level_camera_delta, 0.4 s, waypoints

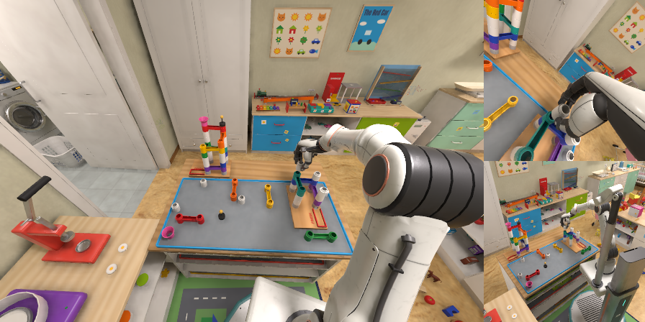R 313 609 635, 0 100 0, -14 0 99, 30, tips 21 41 176, 33 93 178, 9 92 177, -14 61 79, -31 59 72. Base. Camera 1633, 0 68 74, 100 0 0

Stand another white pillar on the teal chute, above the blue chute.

R500506500501500499485t501510498i499495499m500495498r500500500l501500500 B500500500
